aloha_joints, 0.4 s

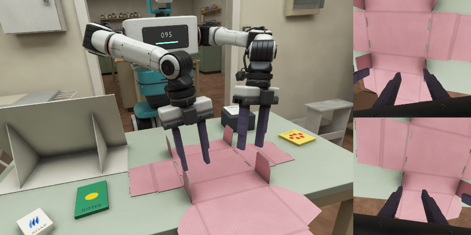R joints 95 9 -113 49 -71 67 -140, 633 -82 904, 11 10 -99, 5 99 11, 52. L joints 84 18 -86 58 -94 76 -131, 629 93 914, 14 -17 -97, -14 97 -19, 60. Torso joints 384. Base. Camera 1078 -257 1230, -89 26 -38, 31 95 -7
[1.459, 0.307, -1.499, 1.011, -1.641, 1.323, -2.294, 0.47, 1.650, 0.153, -1.977, 0.858, -1.234, 1.177, -2.438, 0.40, 0.384, 0.000, 0.000, 0.000]

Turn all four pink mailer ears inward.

[1.500, 0.293, -1.501, 0.933, -1.629, 1.404, -2.139, 0.47, 1.576, -0.001, -1.986, 0.477, -1.217, 1.345, -2.625, 0.40, 0.384, 0.000, 0.000, 0.000]
